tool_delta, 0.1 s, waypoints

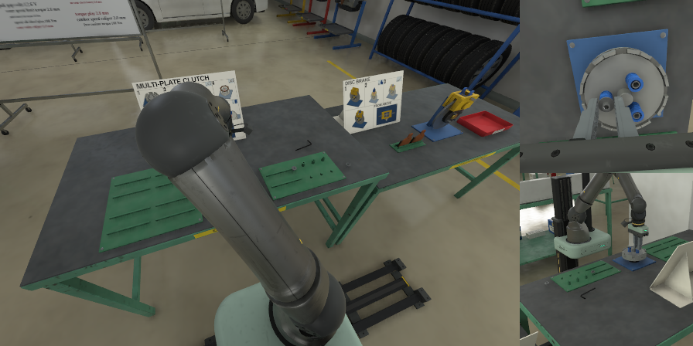R -121 534 508, 0 100 0, 32 0 -95, 20. Base. Camera 625, 0 75 66, 100 0 0

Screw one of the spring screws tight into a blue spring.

R501500500500500553480 B500501500
